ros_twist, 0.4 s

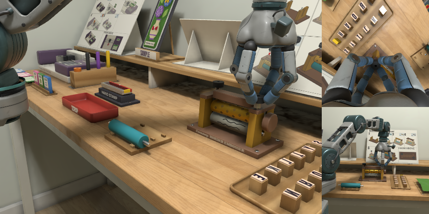R 608 -371 124, 0 0 -100, 6 100 0, 23, tips 0 -22 157, 23 0 157, 0 21 156, -20 0 156. Base. Camera 87 -639 280, 65 69 -32, 73 -69 1

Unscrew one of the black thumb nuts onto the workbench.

twist: {linear: {x: 0.000, y: 0.000, z: 0.000}, angular: {x: 0.00, y: 0.00, z: 0.00}}
gripper: {position: 0.030}
thumb: {thumb_x: 0.000, thumb_y: -0.012, thumb_z: 0.002}
index: {index_x: 0.015, index_y: 0.001, index_z: 0.003}
middle: {middle_x: 0.000, middle_y: 0.015, middle_z: 0.003}
ring: {ring_x: -0.013, ring_y: 0.001, ring_z: 0.003}
cmd_vel: {linear: {x: 0.000, y: 0.000}, angular: {z: 0.000}}
